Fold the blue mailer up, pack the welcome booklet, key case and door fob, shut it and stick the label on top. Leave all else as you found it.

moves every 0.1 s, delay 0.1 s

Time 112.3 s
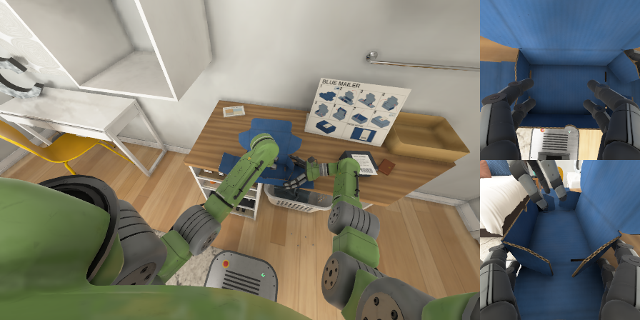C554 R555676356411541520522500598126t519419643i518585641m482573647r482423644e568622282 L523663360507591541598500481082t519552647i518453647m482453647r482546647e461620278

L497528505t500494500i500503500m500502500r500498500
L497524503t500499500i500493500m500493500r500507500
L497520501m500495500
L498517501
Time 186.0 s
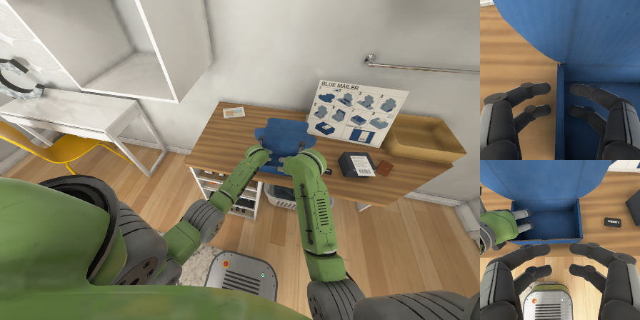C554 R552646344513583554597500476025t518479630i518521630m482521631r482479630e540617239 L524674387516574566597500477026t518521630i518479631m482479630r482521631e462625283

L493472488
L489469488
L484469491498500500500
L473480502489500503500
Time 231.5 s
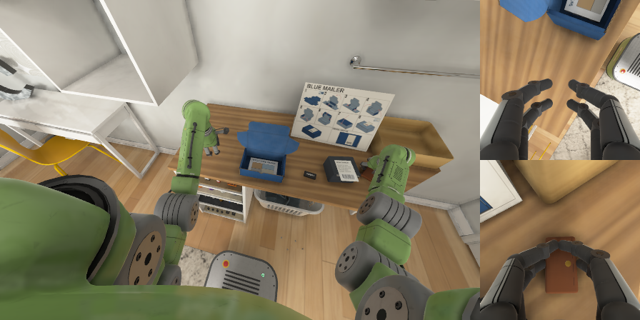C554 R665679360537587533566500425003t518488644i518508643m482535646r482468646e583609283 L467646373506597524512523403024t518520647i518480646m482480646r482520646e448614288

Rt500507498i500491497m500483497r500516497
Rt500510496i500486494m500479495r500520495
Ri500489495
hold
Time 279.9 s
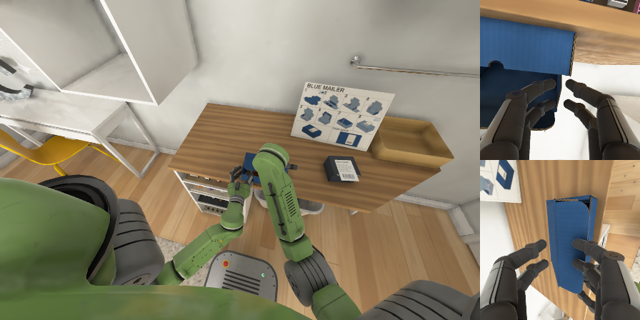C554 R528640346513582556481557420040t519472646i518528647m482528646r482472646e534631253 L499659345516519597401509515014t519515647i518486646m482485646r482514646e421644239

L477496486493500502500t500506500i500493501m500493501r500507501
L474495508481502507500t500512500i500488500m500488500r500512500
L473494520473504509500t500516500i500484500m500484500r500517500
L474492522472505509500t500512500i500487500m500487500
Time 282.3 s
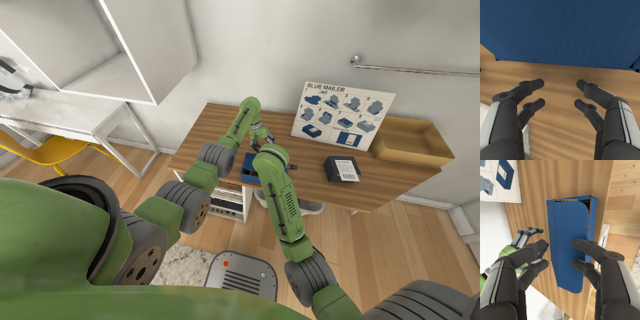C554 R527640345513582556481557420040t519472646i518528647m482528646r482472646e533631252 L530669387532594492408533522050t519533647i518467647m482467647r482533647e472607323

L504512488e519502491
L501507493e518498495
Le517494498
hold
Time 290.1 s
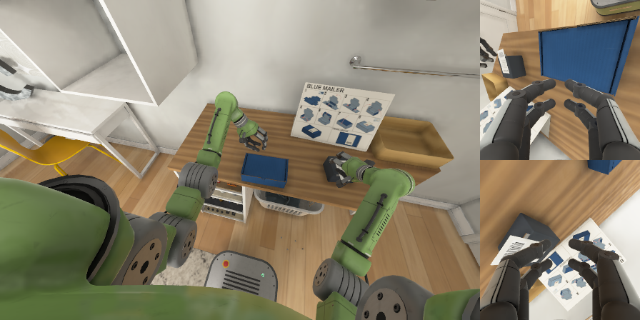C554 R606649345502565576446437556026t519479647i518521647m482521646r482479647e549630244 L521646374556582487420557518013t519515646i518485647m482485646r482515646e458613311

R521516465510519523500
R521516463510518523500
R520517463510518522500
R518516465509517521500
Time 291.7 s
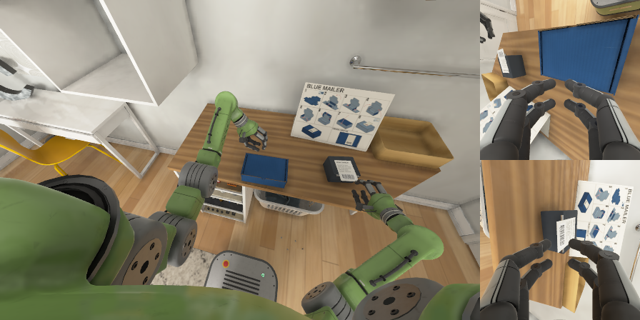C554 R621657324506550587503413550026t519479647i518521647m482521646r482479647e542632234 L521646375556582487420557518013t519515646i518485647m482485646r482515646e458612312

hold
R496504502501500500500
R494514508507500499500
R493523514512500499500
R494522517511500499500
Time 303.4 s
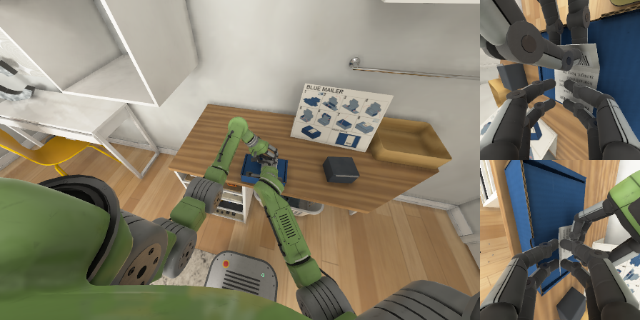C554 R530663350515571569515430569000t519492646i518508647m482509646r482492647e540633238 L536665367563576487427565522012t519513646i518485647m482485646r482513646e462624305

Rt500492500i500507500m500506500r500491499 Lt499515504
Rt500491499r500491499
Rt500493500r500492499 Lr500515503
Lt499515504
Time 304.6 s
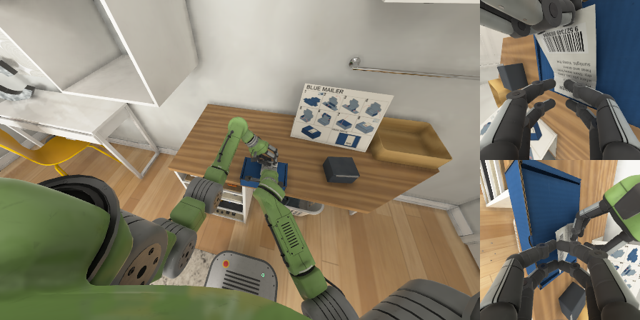C554 R529659341515571569515429569000t518490645i518502642m482504643r482491645e543632231 L536665366563576486427565521009t519510645i518485647m482485646r482526649e462624305

R503489468t500498501i500504502m500504502r500499500e514499457 Lt499520506r500490498e513498499
R503488468t500501500i500502501m500502501r500501499 Lt499522506r500488497
R501494479t500495501i500511502m500510502r500492501 Lr500491498
R498500494m500509502r500493502 Lt499522506
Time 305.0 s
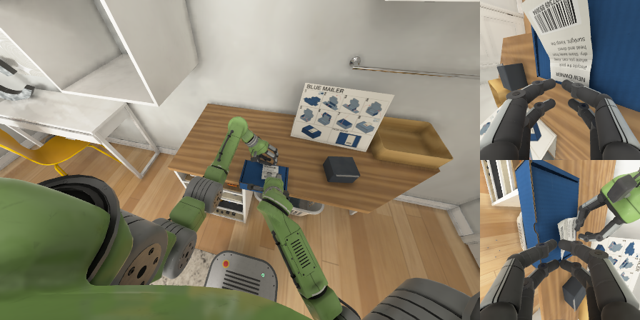C554 R532653329515571569515429569001t518489646i518506645m482507645r482491645e548630222 L536664367564576486427565521009t518511645i518485647m482485646r482518648e462623305

Lt500522505r500498499
hold
R497505501r500499500 Lt500523506
R489516492503501499500 L497503499t500524506
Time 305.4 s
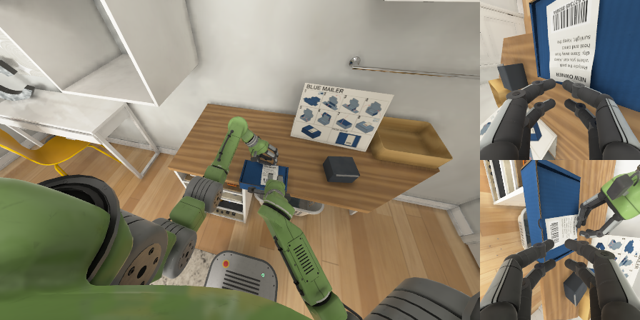C554 R531653328515571569515429569016t518484647i518516646m482515646r482485647e548630221 L536664367564576486427565521009t518511645i518485647m482485646r482515647e462623305

R479531482509502497500 L497494499
R475541484513501496500 L497488499t500522505
R477546492515500496500 L497485500
R481543501513500497500 L497489500t500507501
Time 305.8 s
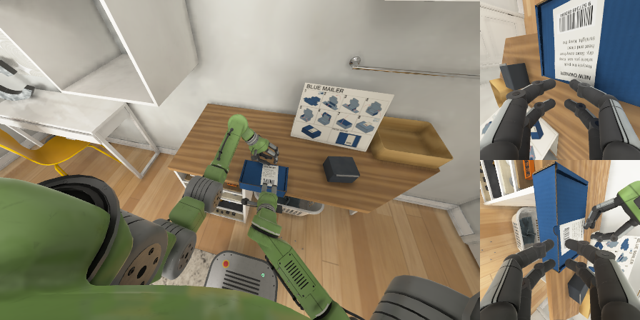C554 R524665322519559579514419557016t518484647i518516646m482516646r482484647e556635219 L536660366563576486427565521028t518529650i518485647m482485646r482515646e462621305

R487535506510500498500 L497495500t500490498
R494524509506499499500 Lt500483497
R499514511 Lt500485497
R501507513500500500500
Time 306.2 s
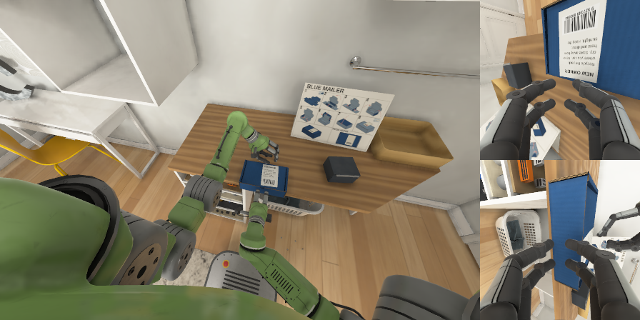C554 R521677325521547586511412546016t518484647i518516646m482516646r482484647e555639220 L536657366563576487427565521019t518521648i518485647m482485646r482515646e462620304

R502503515
R502503515
R501502515
R501502515
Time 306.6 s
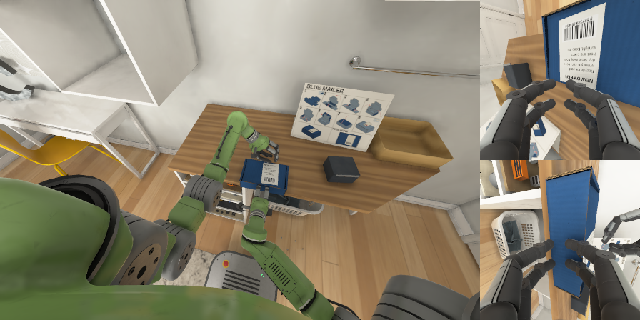C554 R522677332521547586511412546016t518484647i518516646m482516646r482484647e551640222 L536657366563576486427565521014t518516647i518485647m482485646r482515646e462620304

R501503515
R501503514
R501503514i500501501
R501503510
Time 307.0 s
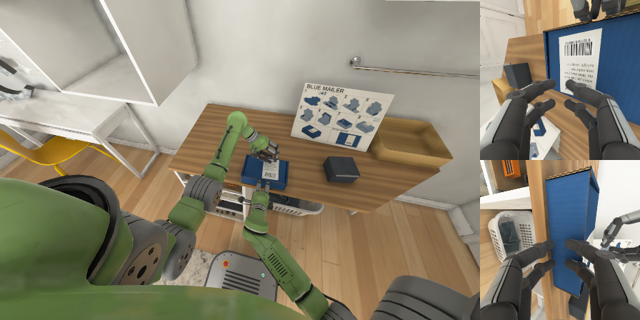C554 R524677338521547586511412546016t518484647i518515646m482516646r482484647e548641224 L536657366563576486427565521014t518516647i518485647m482485646r482515646e462620304

hold
hold
R497502500
Re506491482 Le515491501
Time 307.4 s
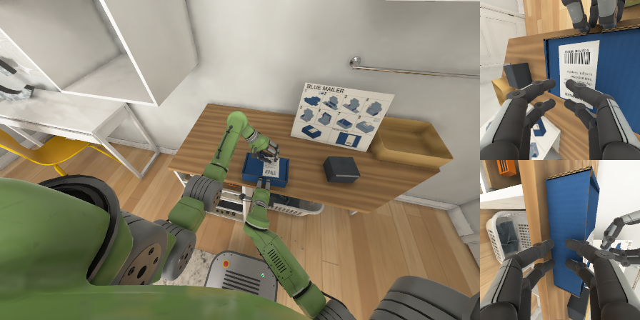C554 R524677340521547586511412546016t518484647i518516647m482516646r482484647e547641225 L536657366563576486427565521014t518516647i518485647m482485646r482515646e462620304

R497501493 L502507501500499503500
R496500485500499500500 L507514502499498506500
R497499480 L507516501499498506500
R498497480499499500500t500499500i500501500m500502500r500498500 L504513500499498504500
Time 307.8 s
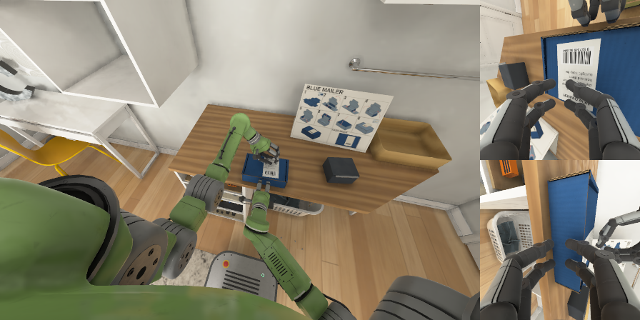C554 R524677335520547586511412546017t518484647i518516647m482516646r482484647e551640221 L538663366559579486423561519014t518516647i518485647m482485646r482515646e465620305

R501494481498499500500t500493500i500507500m500508500r500493500 L501512500
R506489483498500500500t500488500i500512500m500513500r500487500 L499512500
R511485484497500500500t500484500i500517500m500517500r500483500 L498511499
R515483487496500500500t500485500i500516500m500516500r500484500 Lt501503501r500504502
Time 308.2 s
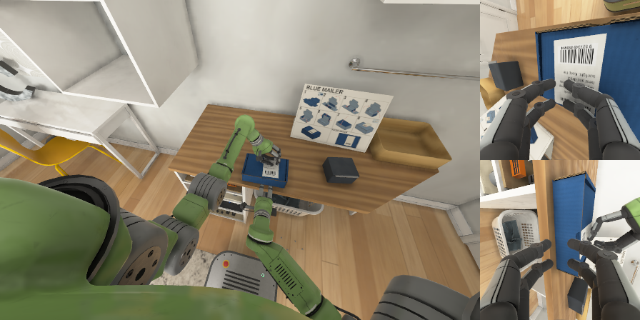C554 R527672327519549585511413548034t518475647i518524647m482525647r482475647e556636216 L539666368558581487421559518010t518512646i518485647m482485646r482511645e465620307

R516483488496500501500 L498501497t501505501
R516482488496500501500 L498492493t501506502r500506503
R515481487496500500500 L494489478t500505502r500506503
R513481486496500500500 L489492462t500501501r500502501
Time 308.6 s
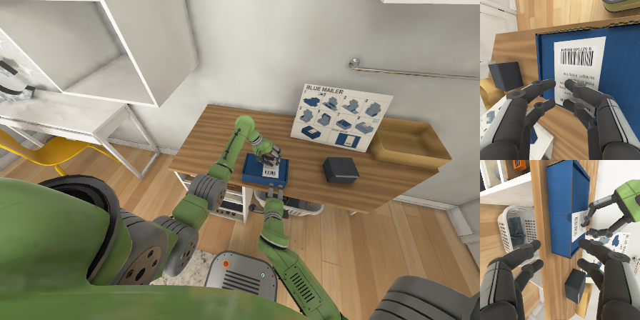C554 R535663321518554582512416553059t518463647i518537647m482537647r482463647e558630206 L539664365557581487421559518015t519516647i518485647m482485646r482515647e463621302

R512482485496500501500 L489502466t499499500r500499499
R508482486497499501500 L493509483t500498499
R501490491497499501500 L497514496
L498515501
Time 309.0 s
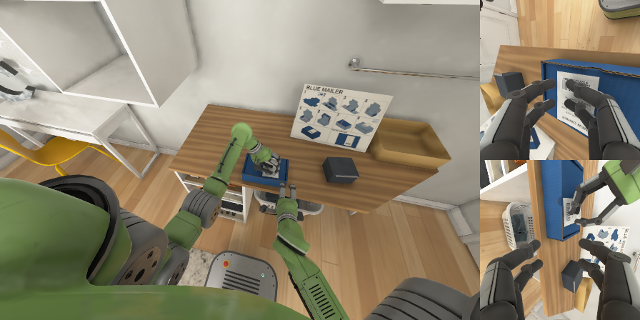C554 R543654317516557580512418556059t518462647i518538647m482538646r482462647e558629200 L536665354558581488421559518014t519515647i518485647m482485646r482515647e461626295

L498511501
R490505500 L497507500t500504501i500498500m500498500r500505501
L494490502t499513502i500492500m500492500r500514502
L488471505t499521502i500487500m500487500r500523502
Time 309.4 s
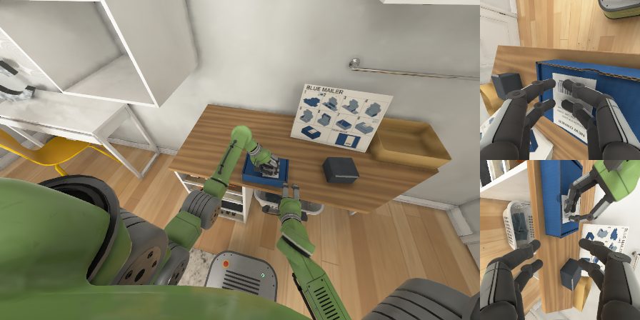C554 R544654316517558580512418557059t518462647i518538647m482538646r482462647e558629200 L536666354558581487421559518012t519513645i518484647m482484646r482512645e461625294

L475464511t500521501i500483500m500483501r500522501
L461470515t500515500i500483500m500483500r500517500
L454475518r500509500
L453476519t500502500
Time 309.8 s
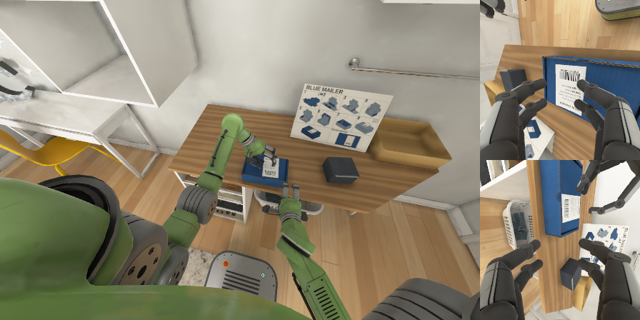C554 R544654316517558580512418557059t518462647i518538647m482538646r482462647e558629200 L524652359558581488421559518055t518537647i518466647m482466647r482536647e456619298

R489504498499500502500 L453477519r500501500
L455478519
L469485513
L487494505
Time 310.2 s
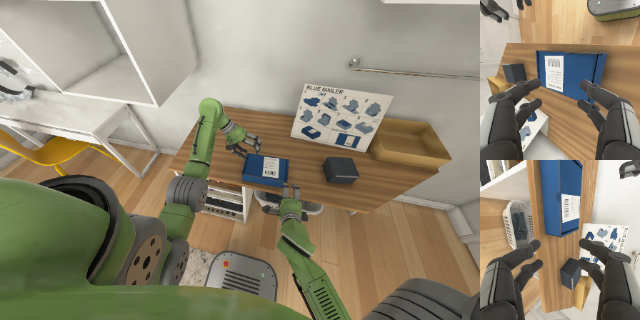C554 R544654316517558580512418557059t518462647i518538647m482538646r482462647e558629199 L506642367558580488422559518059t518538647i518462647m482462647r482538647e450612303

hold
L499501500
hold
R488504499
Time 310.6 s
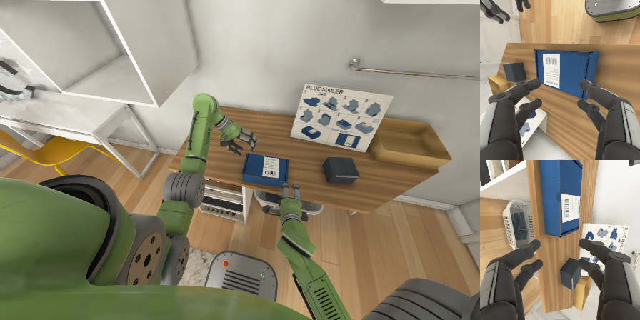C554 R544654316517558580512418556059t518462647i518538647m482538646r482462647e558629199 L504641367558581487421559518059t518538647i518462647m482462647r482538647e450611303

hold
Re482516477 L498502501
hold
hold
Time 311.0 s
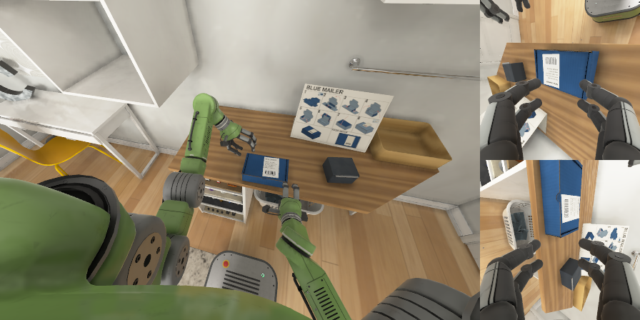C554 R544654316517558580512418556059t518462647i518538647m482538646r482462647e558629199 L504642367558581487421559518059t518538647i518462647m482462647r482538647e450611303

R489505498499500502500
hold
hold
hold
hold
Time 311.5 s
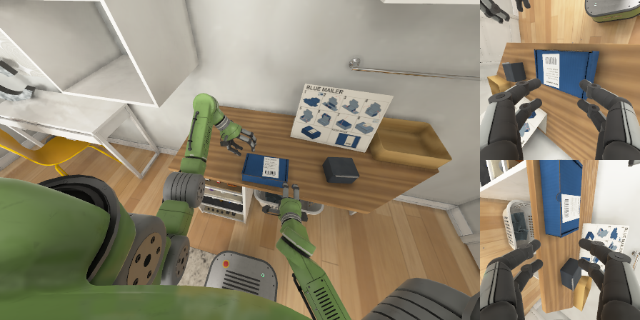C554 R544654316517558580512418556059t518462647i518538647m482538646r482462647e558629199 L504642367558581487421559518059t518538647i518462647m482462647r482538647e450611303

hold
hold
hold
hold
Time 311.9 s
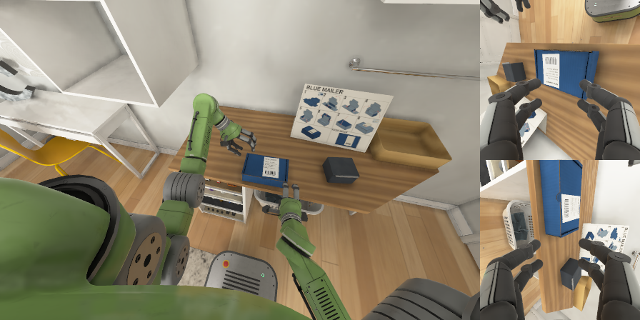C554 R544654316517558580512418556059t518462647i518538647m482538646r482462647e558629199 L504642367558581487421559518059t518538647i518462647m482462647r482538647e450611303

hold
hold
hold
hold
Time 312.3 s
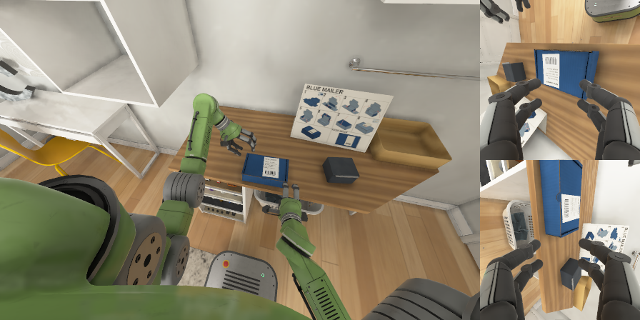C554 R544654316517558580512418556059t518462647i518538647m482538646r482462647e558629199 L504642367558581487421559518059t518538647i518462647m482462647r482538647e450611303

done
